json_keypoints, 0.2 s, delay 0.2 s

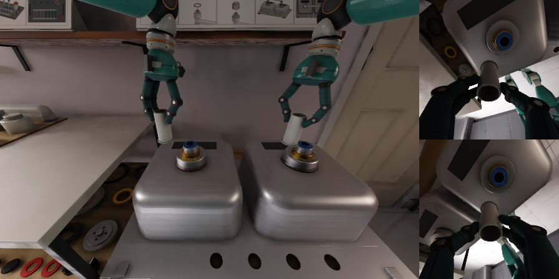R 552 -236 129, -14 14 -98, -72 -70 1, 28, tips 0 -23 145, 12 23 146, -12 23 146. L 547 125 140, -18 11 -98, -50 -86 0, 30, tips 0 25 145, 12 -23 146, -12 -22 146. Base. Head 0 30. Camera 198 0 269, 87 0 -50, 0 -100 0
{"right": {"points": [569.6, -253.0, 246.3, 569.6, -219.3, 128.6, 534.9, -253.1, 128.9], "thumb": [0.0, -22.6, 145.2], "index": [11.5, 23.0, 146.5], "middle": [-11.5, 22.9, 146.3]}, "left": {"points": [568.1, 112.8, 257.0, 534.0, 104.0, 139.6, 559.1, 147.0, 139.7], "thumb": [0.0, 24.5, 145.3], "index": [11.5, -23.0, 146.2], "middle": [-11.5, -21.7, 146.1]}, "base": [0.0, 0.0, 0.000], "head": [0.000, 0.522]}

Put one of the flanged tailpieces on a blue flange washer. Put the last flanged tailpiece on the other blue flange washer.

{"right": {"points": [569.9, -252.8, 246.2, 564.6, -224.3, 128.6, 540.4, -247.8, 128.8], "thumb": [0.0, -7.6, 140.1], "index": [11.5, 10.1, 142.5], "middle": [-11.5, 10.2, 142.4]}, "left": {"points": [568.4, 113.0, 256.9, 538.1, 110.7, 139.5, 555.5, 140.5, 139.5], "thumb": [0.0, 14.2, 142.1], "index": [11.5, -12.1, 142.6], "middle": [-11.5, -14.7, 144.1]}, "base": [3.5, -31.4, 0.000]}
